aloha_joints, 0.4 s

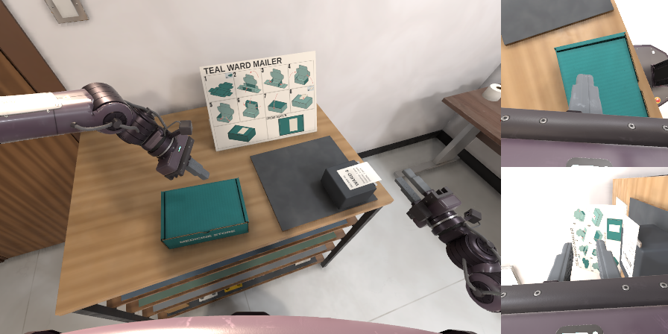R joints 38 82 -106 92 65 13 -9, 487 -414 169, 95 32 0, 0 0 -100, 30. L joints 104 49 -124 99 -38 29 -129, 496 125 172, -4 -57 -82, -99 10 -2, 0. Torso joints 846. Base. Head 0 53. Camera 130 -1 689, 60 0 -80, 0 -100 0
[1.809, 0.854, -2.156, 1.725, -0.670, 0.504, -2.256, 0.00, 0.672, 1.430, -1.849, 1.614, 1.139, 0.222, -0.155, 0.27, 0.846, 0.000, 0.000, 0.000, -0.001, 0.919]

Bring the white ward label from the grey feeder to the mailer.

[1.809, 0.854, -2.156, 1.725, -0.670, 0.504, -2.257, 0.00, 0.555, 1.170, -1.823, 1.290, 1.237, 0.177, -0.076, 0.27, 0.846, 0.000, 0.000, 0.000, -0.003, 0.918]
